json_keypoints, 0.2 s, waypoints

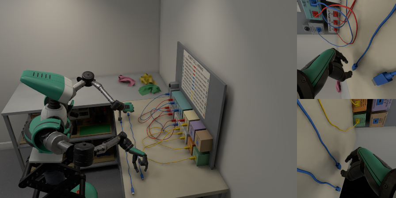R 542 -333 42, -3 -70 -71, 100 -5 0, 17, tips 15 24 125, 15 70 125, 6 43 74, -10 40 66, -21 39 59. L 553 319 42, -1 70 -71, -100 -1 -1, 17, tips 15 -24 125, 15 -69 126, 7 -43 74, -10 -40 66, -21 -39 59. Base. Camera 376 -1366 1091, 18 86 -48, 98 -20 -1
{"right": {"points": [545.9, -248.5, 127.5, 523.4, -332.0, 42.2, 560.7, -333.7, 42.2], "thumb": [15.0, 24.1, 124.6], "index": [15.4, 69.7, 125.0], "middle": [6.2, 43.2, 74.3], "ring": [-9.6, 40.4, 65.8], "little": [-21.0, 38.7, 59.2]}, "left": {"points": [553.8, 234.1, 126.7, 534.5, 318.5, 41.5, 571.9, 319.0, 41.7], "thumb": [15.3, -24.1, 124.6], "index": [15.3, -69.5, 125.8], "middle": [6.6, -43.5, 73.7], "ring": [-9.6, -40.1, 65.9], "little": [-21.5, -38.7, 59.5]}, "base": [0.0, 0.0, 0.000]}

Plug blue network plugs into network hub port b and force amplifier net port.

{"right": {"points": [545.3, -250.5, 119.0, 523.0, -334.1, 33.8, 560.0, -335.8, 33.9], "thumb": [15.1, 24.2, 124.6], "index": [15.3, 69.3, 125.0], "middle": [6.1, 43.4, 74.5], "ring": [-9.6, 40.5, 65.4], "little": [-20.8, 38.6, 59.2]}, "left": {"points": [552.7, 236.0, 118.2, 533.6, 320.3, 33.0, 570.8, 320.8, 33.3], "thumb": [15.4, -24.1, 124.6], "index": [15.3, -69.7, 125.3], "middle": [6.6, -43.2, 73.3], "ring": [-9.6, -40.1, 65.8], "little": [-21.4, -39.3, 59.3]}}
